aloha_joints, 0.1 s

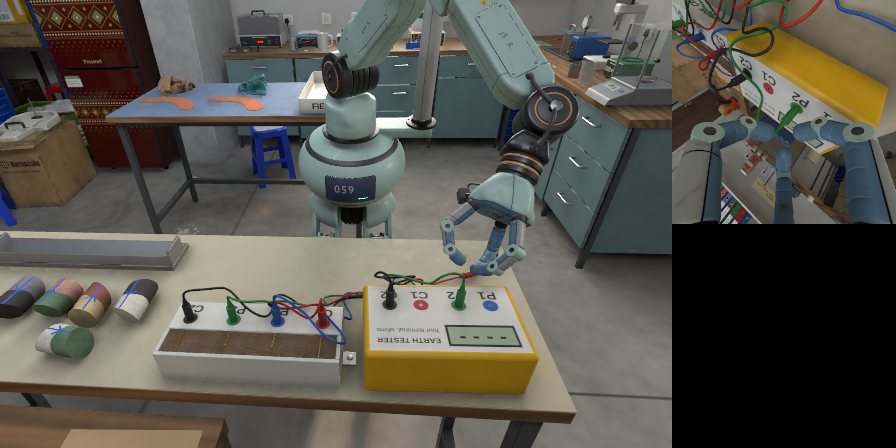R joints -32 39 85 -65 52 -5, 611 192 138, 56 -44 -71, 28 90 -33, 23, tips 0 -20 132, 17 10 133, -17 9 133. Torso joints 281. Base. Camera 1052 30 516, -83 -6 -56, -6 100 -3
[-0.555, 0.678, 1.492, -1.127, 0.906, -0.092, 0.16, 0.000, -0.020, 0.132, 0.017, 0.010, 0.133, -0.017, 0.009, 0.133, 0.281, 0.000, 0.000, 0.000]

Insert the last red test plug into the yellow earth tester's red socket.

[-0.552, 0.588, 1.508, -0.884, 0.903, -0.240, 0.17, 0.000, -0.020, 0.133, 0.017, 0.009, 0.133, -0.017, 0.010, 0.133, 0.281, 0.000, 0.000, 0.000]
